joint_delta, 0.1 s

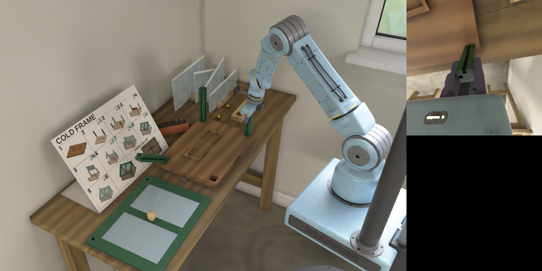R joints 1 46 -21 107 40 31 103, 574 -135 107, 18 3 -98, 20 -98 1, 25. Torso joints 585. Base. Camera -173 989 1018, 53 -59 -60, -75 -66 -1

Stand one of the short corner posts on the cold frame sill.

R495501494499495503504517 B500500500
